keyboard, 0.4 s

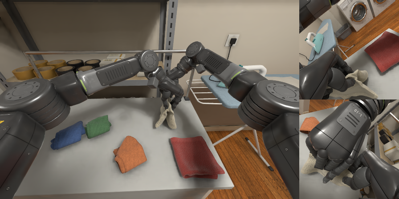R 86 328 476, -2 100 0, -100 -2 -6, 7, tips 15 29 125, 17 51 125, 4 50 127, -12 47 122, -27 49 109. L 94 325 382, 2 100 1, -100 2 -5, 7, tips 12 -27 125, 19 -49 125, 2 -48 126, -13 -49 122, -28 -90 109. Base. Head 0 27. Camera 1278, 0 60 80, 100 0 0

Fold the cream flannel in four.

R> d21 r23 s2 x6 L> d21 r23 s2 x6
